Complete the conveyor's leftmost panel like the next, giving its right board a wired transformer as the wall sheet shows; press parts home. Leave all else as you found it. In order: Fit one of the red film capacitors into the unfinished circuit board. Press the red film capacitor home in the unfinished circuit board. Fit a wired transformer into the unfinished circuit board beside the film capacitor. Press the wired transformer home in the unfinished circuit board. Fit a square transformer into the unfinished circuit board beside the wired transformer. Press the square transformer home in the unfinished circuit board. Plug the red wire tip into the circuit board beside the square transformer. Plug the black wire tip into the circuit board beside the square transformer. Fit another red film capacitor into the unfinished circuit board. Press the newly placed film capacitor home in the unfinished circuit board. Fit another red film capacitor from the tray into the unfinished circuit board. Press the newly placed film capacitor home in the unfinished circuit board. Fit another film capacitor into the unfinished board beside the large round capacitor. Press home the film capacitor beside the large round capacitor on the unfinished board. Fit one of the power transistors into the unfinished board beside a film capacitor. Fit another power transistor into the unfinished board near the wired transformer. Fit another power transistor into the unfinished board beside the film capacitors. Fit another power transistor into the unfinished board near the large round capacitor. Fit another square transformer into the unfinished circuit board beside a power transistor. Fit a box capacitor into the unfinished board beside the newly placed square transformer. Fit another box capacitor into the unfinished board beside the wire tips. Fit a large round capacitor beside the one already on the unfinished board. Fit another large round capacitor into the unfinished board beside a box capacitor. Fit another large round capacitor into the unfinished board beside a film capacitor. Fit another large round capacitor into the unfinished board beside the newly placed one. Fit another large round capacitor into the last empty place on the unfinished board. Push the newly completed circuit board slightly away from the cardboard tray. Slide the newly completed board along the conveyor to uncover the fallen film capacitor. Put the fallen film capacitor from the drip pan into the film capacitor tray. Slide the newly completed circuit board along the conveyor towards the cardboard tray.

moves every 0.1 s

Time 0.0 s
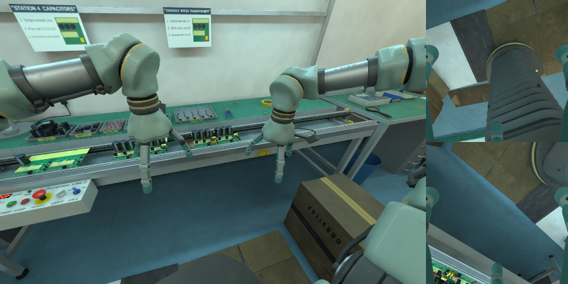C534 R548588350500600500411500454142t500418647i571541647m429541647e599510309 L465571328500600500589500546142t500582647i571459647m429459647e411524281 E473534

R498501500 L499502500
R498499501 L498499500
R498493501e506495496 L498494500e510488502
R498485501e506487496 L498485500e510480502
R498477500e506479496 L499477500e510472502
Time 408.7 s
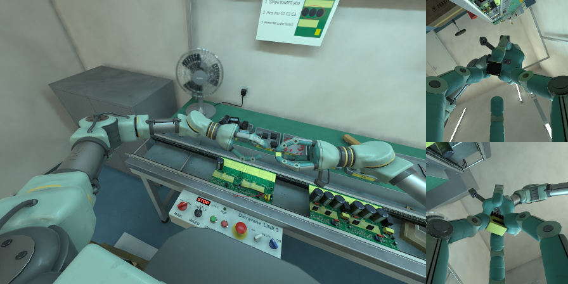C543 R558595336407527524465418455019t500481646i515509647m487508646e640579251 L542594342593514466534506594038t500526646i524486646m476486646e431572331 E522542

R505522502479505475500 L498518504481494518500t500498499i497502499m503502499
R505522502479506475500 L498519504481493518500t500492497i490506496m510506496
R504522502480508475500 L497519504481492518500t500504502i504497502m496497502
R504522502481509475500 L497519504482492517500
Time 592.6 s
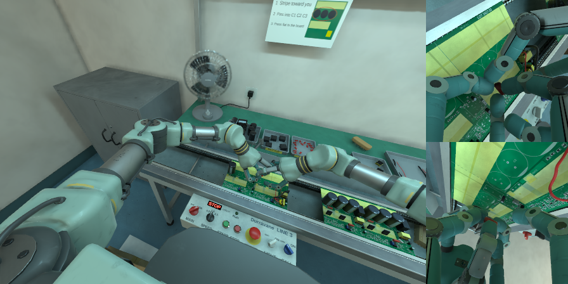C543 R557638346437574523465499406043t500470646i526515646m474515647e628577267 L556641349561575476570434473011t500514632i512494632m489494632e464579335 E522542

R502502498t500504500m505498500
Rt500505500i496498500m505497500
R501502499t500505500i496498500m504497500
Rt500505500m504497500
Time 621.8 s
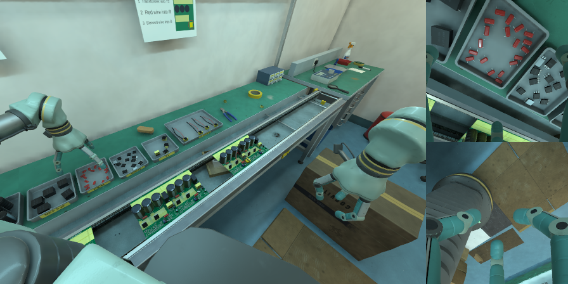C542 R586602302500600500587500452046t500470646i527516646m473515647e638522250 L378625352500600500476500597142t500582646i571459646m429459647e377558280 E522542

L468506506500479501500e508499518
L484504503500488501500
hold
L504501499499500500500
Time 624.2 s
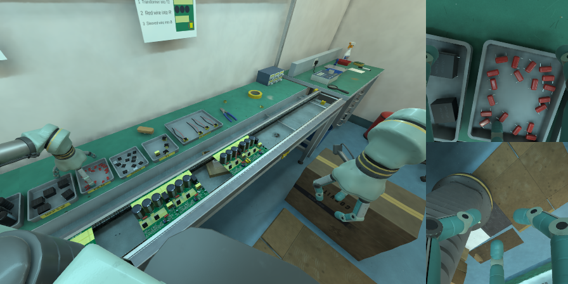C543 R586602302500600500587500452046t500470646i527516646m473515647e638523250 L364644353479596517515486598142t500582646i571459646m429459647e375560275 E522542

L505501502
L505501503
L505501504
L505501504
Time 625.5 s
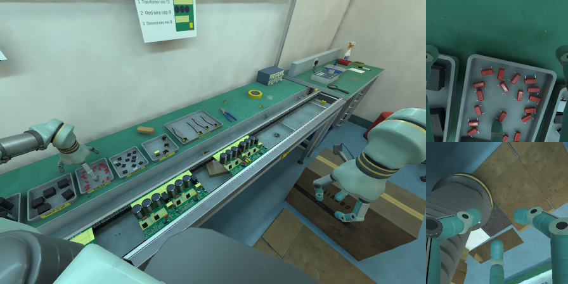C543 R586602302500600500587500452046t500470646i527516646m473515647e638523250 L363644360479596517515486598142t500582646i571459646m429459647e377559282 E522542

hold
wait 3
L503501497498501501500
hold
L503501497
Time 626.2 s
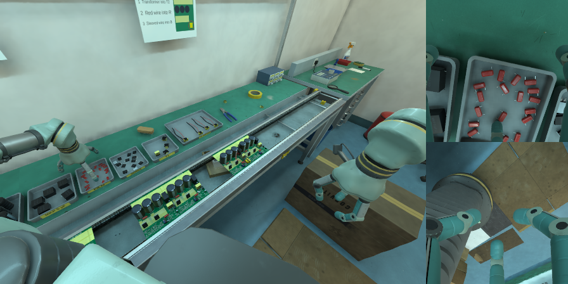C543 R586602302500600500587500452046t500470646i527516646m473515647e638523250 L363644360479596516515487598142t500582646i571459646m429459647e378559283 E522542

hold
hold
L505498497
L505496497
L505495497
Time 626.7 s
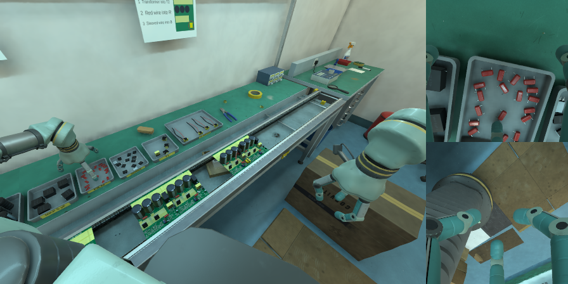C543 R586602302500600500587500452046t500470646i527516646m473515647e638523250 L363643360479596517515487598142t500582646i571459646m429459647e378559283 E522542

L505495496t500495500i496502500m504502500
L505494496t500487500i489506500m510506500
L505492496499500499500i490506500m510506500
L506488497499499499500t500490500i490506500m509505500
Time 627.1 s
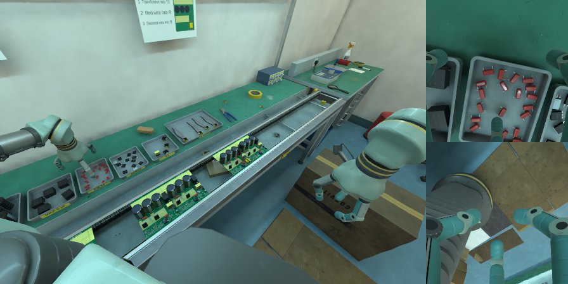C543 R586602302500600500587500452046t500470646i527516646m473515647e638523250 L363640360478596517515486598125t500570647i561465647m439465647e377559281 E522542

L507485496499498498500t500494500i490506500m509505500
L509489496499495497500t500495500i490506500m509505500
L509496494499491496500t500495500i490506500m509505500
L510501494498489495500t500494500i490506500m509505500
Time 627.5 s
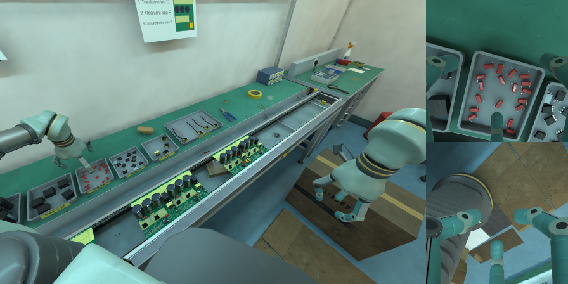C543 R586602302500600500587500452046t500470646i527516646m473515647e638523250 L364636359480597516507485599104t500564647i550471647m449470647e377559280 E522542

L511503494498488495500t500493500i490506500m509505500
L511504494499488495500t500492500i490506500m510506500
L511504494499488496500t500491500i490506496m510506499
L511504493499489495500t500491500i490506492m510506495
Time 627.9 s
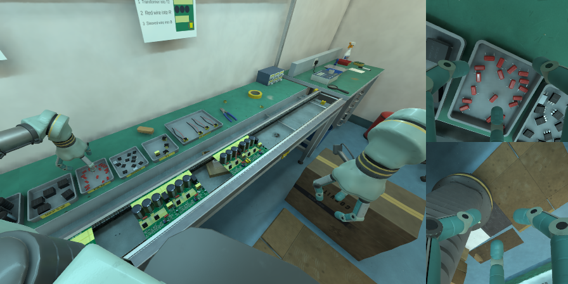C543 R586602302500600500587500452046t500470646i527516646m473515647e638523250 L366637358483598513490485598080t500554647i538478645m460477647e377559281 E522542

L511504493498489495500t500492500i490506489m510506491
L511504493498489495500t500492500i490506489m511506487
L511503494498488496500t500489494i490506493m510506490
L511503494498488496500t500488491i491505497m510505494
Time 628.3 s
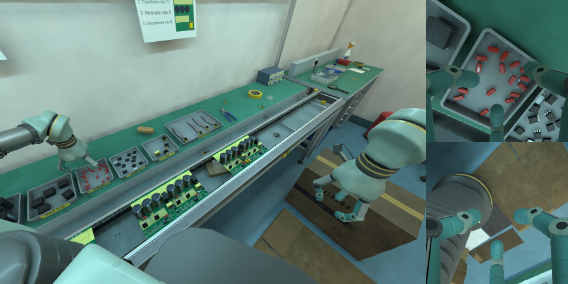C543 R586602302500600500587500452046t500470646i527516646m473515647e638523250 L368638356487599510474487596052t500542644i525485633m473484634e377559281 E522542

L511503494498488496500t500488488i492505499m509505498
L510503494498488496500t500488490i495503499m510506499
L511503494498488496500t500491494i495503499m505503499
L511503494498488496500t500493498i496502500m504503500
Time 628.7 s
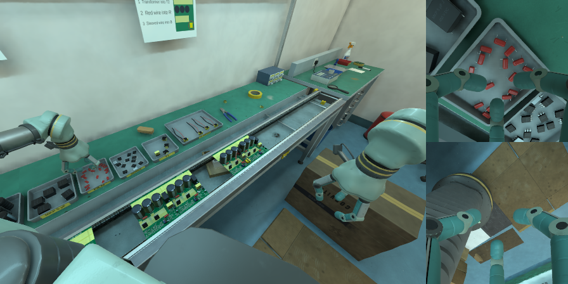C543 R586602302500600500587500452046t500470646i527516646m473515647e638523250 L370639355490599508461489591032t500529633i519489633m482489633e377559281 E522542

L511504493498488496500t500495499m502501500
L510504493497488496500t500495500i498501500
L510504493497488496500t500495500
L510503494497488496500t500497499i498501499m502501499
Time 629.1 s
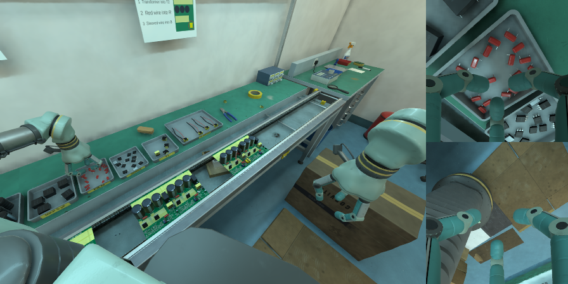C543 R586602302500600500587500452046t500470646i527516646m473515647e638523250 L373640354494600504444493583024t500522633i516491633m484490633e377559282 E522542

L511503494497488496500t500496498i495503497m504503497
L511503494497489497500t500499500i499500500m501501500
L511503493497489497500t500497499i497502498m503502498
L511503493497488497500t500498501i503498501m498499501
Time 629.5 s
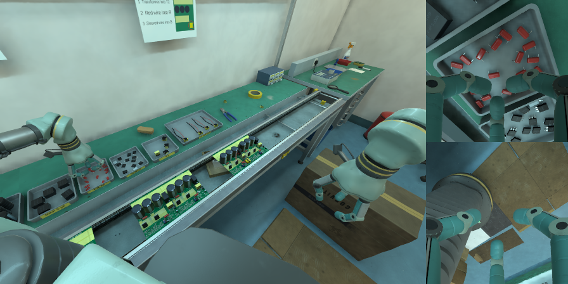C543 R586602302500600500587500452046t500470646i527516646m473515647e638523250 L375641352497600502432497574018t500520632i513492631m486492631e377559282 E522542

L510503493497488496500m498499501
L509503494497490497500
L508502495498493498500
L507502496498496499500
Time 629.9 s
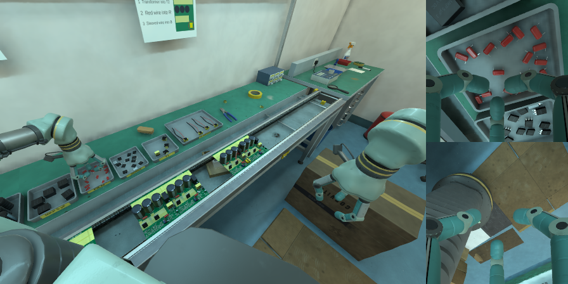C543 R586602302500600500587500452046t500470646i527516646m473515647e638523250 L377642351500600500424500565021t500518632i516491632m484491632e378559283 E522542

hold
L505501497
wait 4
L506500498
hold
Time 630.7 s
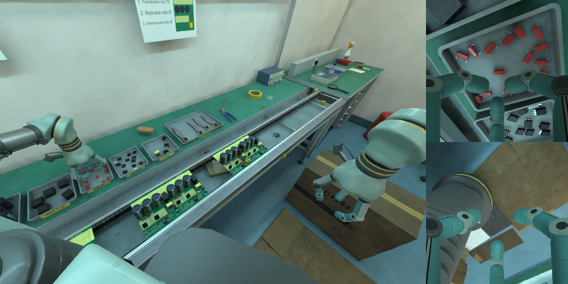C543 R586602302500600500587500452046t500470646i527516646m473515647e638523250 L377642351500600499423500564021t500518632i516491632m484491632e378559283 E522542

hold
L505501497
hold
hold
L503510497499495499500t500499500i499501500m501500500
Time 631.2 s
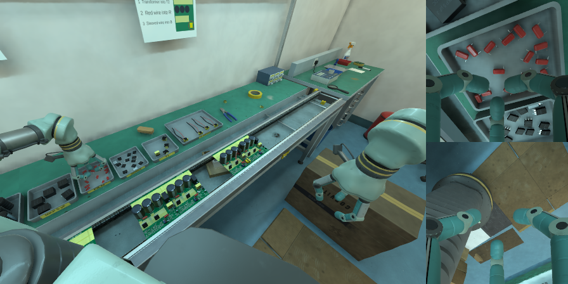C543 R586602302500600500587500452046t500470646i527516646m473515647e638523250 L377642351500600499423500564021t500518632i516491632m484491632e378558283 E522542

L502520497499490500500t500497498i496502498m504502498
L502525497499489500500t500499500i499501500m501500500
L503522497499491500500i500500501
L503516497
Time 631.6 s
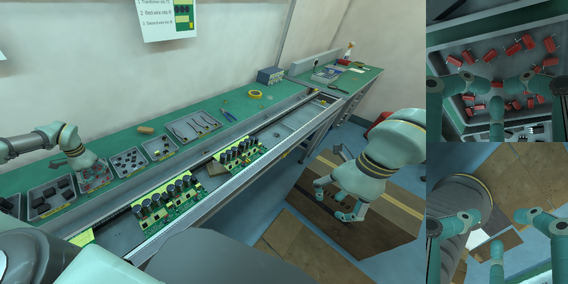C543 R586602302500600500587500452046t500470646i527516646m473515647e638523250 L376650352500600500415500553018t500517632i515492632m486492632e379559286 E522542

L503511496499498500500
L504508496
L504506496
L505503496499500500500
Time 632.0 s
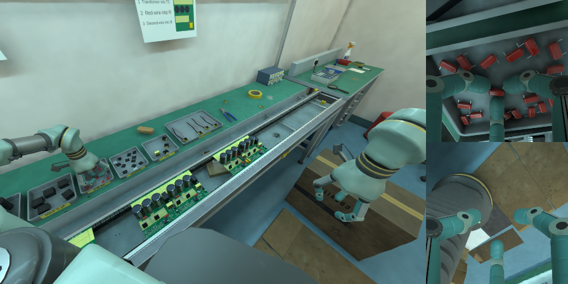C543 R586602302500600500587500452046t500470646i527516646m473515647e638523250 L376653352500600500415500552018t500517632i515491632m485491632e380559287 E522542

hold
L504501495
hold
hold
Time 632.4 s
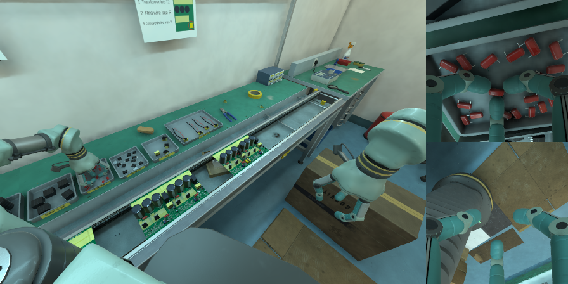C543 R586602302500600500587500452046t500470646i527516646m473515647e638523250 L376653352500600500415500552018t500517632i515491632m485491632e379559287 E522542

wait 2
Lt500501501
L504501496t500496501i496502501m504502501
hold
Lt500495500i496502500
L504501496t500500499i499501499m501501499
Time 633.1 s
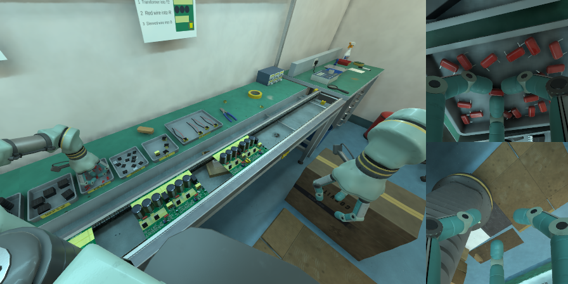C542 R586602302500600500587500452046t500470646i527516646m473515647e638523250 L376653352500600500415500552012t500514633i513493633m488493633e379559287 E522542

Lt500498498i496502497m503502497
Lt500498498m504502497
Li495502497
Lt500497499m504502498
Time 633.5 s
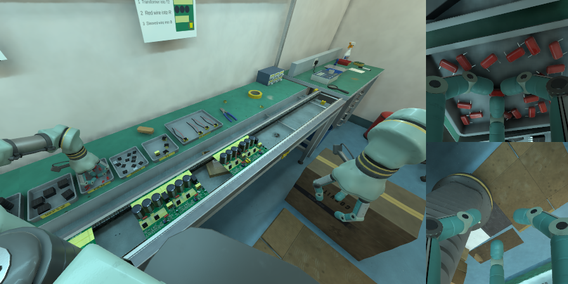C543 R586602302500600500587500452046t500470646i527516646m473515647e638523250 L376653352500600500415500552011t500514632i512493632m488493632e380559287 E522542

hold
hold
hold
R500498503501495502500 L505496495
